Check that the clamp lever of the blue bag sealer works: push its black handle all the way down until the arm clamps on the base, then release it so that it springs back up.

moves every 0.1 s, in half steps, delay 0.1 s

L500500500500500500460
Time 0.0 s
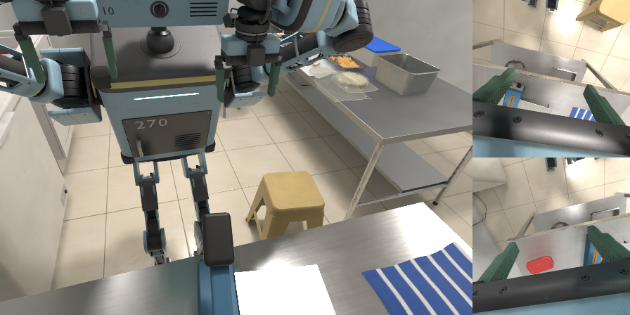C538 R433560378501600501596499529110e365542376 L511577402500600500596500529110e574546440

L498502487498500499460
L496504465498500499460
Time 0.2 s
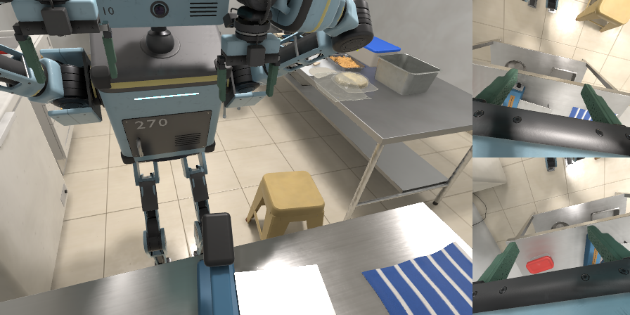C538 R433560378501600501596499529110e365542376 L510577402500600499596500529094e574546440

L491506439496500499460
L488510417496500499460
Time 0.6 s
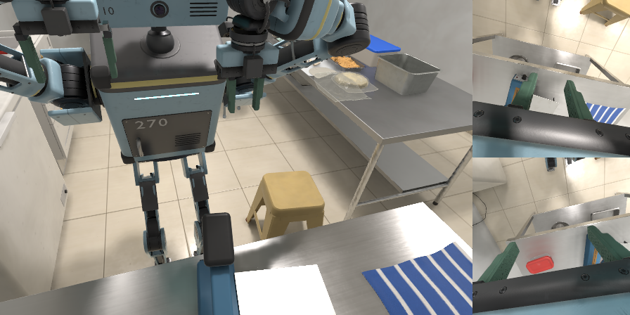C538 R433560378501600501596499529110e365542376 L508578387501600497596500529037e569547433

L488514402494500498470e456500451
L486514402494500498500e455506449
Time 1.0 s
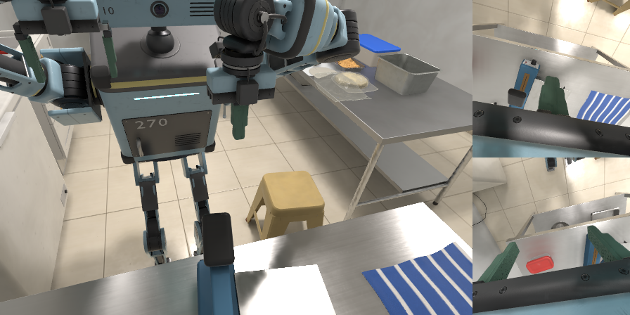C538 R433560378501600501596499529110e365542376 L505581366502600494596500529000e560548421

L488518402494500498500
L486520402
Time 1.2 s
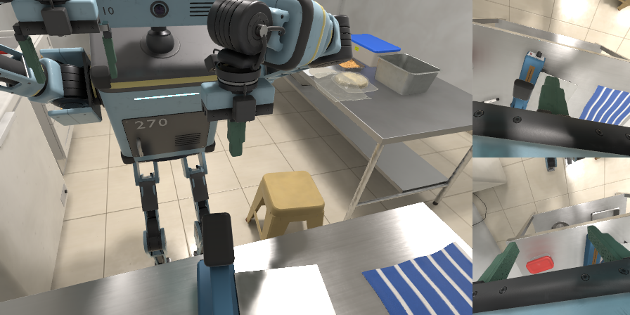C538 R433560378500600501596499529110e365542376 L504583355502600493596500529000e554549415

L485522404494500498500
L487526404494500498500
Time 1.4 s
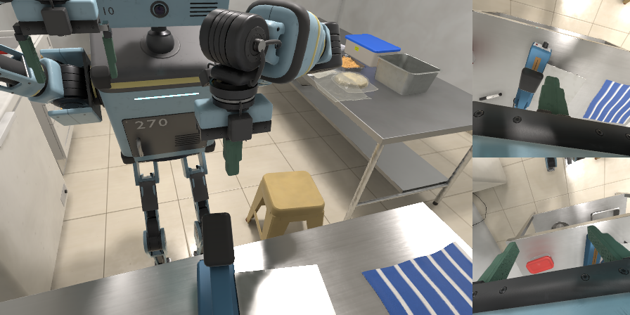C538 R433560378500600501596499529110e365542376 L503585344503600492596500529000e548551410

L489528413494500500500
L489528426494500500500
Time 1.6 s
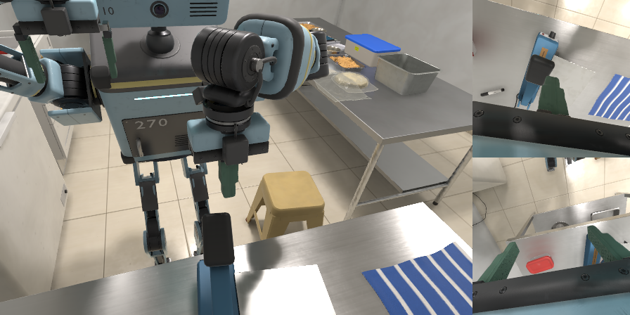C538 R433560378501600501596499529110e365542376 L501588334503599490596500529000e540554404

L492524443494500498500e448516478
L494522458494500498500
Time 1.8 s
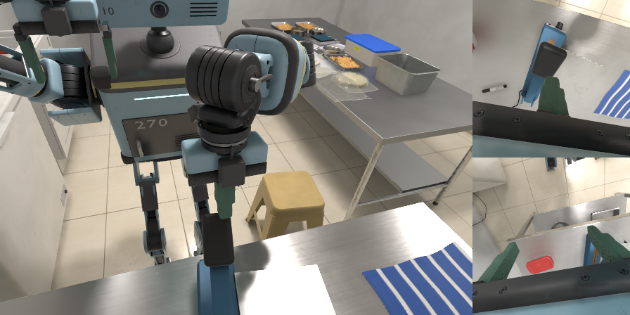C538 R433560378500600501596499529110e365542376 L500591327503599488596500529000e533557400

L497512476494500498500
L499506489
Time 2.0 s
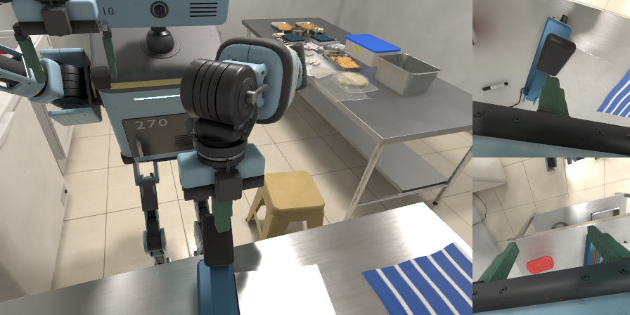C538 R433560378501600501596499529110e365542376 L499594323504599487596500529000e529558399

hold
hold
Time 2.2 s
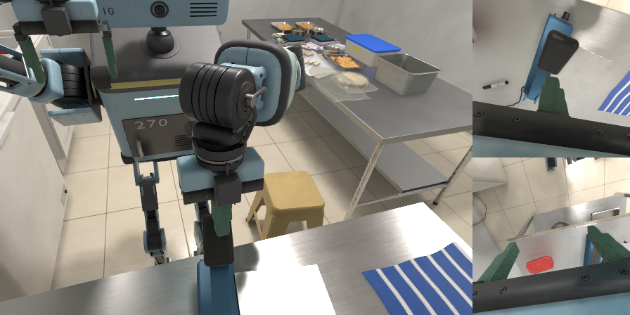C538 R433560378501600501596499529110e365542376 L499594322504599486596500529000e528559398

L499502502
L499514510
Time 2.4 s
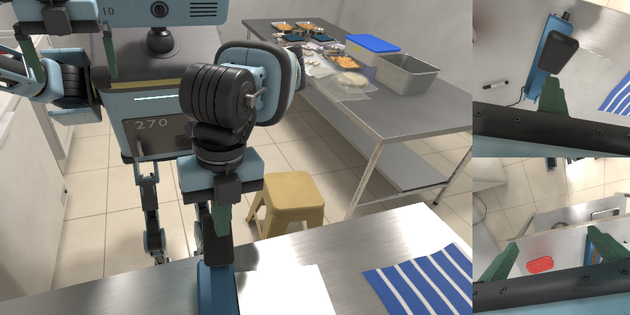C538 R433560378501600501596499529110e365542376 L499594322504599486596500529000e528559398

L498528520
L497538524
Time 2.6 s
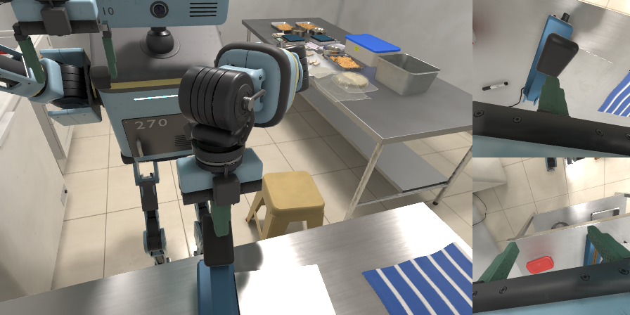C538 R433560378501600501596499529110e365542376 L499596324504599486596500529000e530559398

L497542524
L497546524
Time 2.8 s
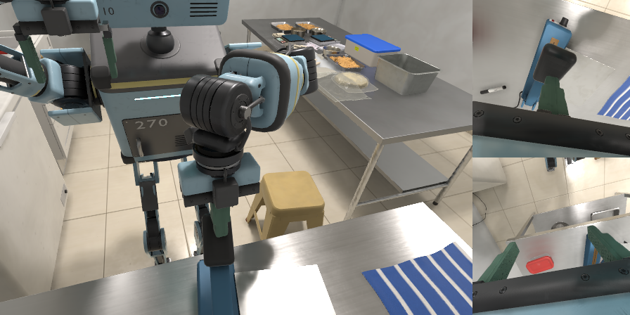C538 R433560378501600501596499529110e365542376 L499600326504599485596500529000e534560399

L496554526e534512506
L496562526e533514508
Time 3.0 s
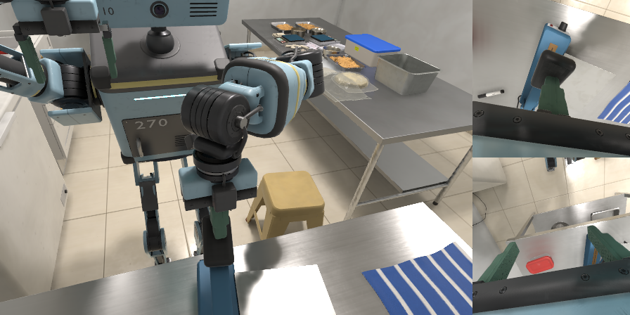C538 R433560378501600501596499529110e365542376 L499605329504599485596500529000e539562400

L497566524
L499564518
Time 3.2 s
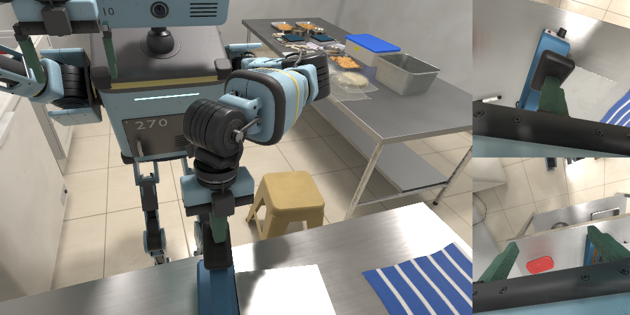C538 R433560378501600501596499529110e365542376 L498612332504599485596500529000e542563401

L497562516
L498552512
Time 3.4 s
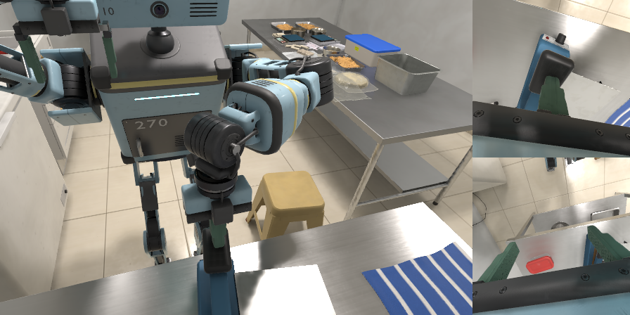C538 R433560378501600501596499529110e365542376 L498619333504599485596500529000e545566401

L500542508
L499536504
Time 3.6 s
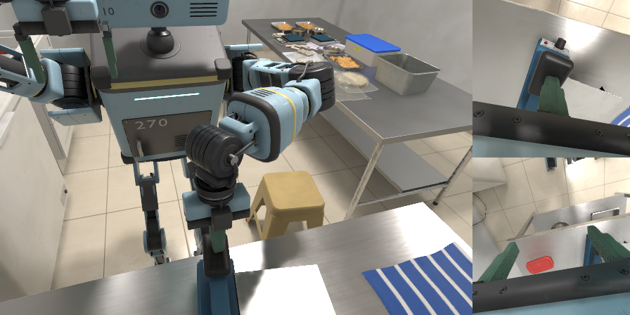C538 R433560378501600501596499529110e365542376 L498624335504599485596500529000e547568401

L499528502
L500520500
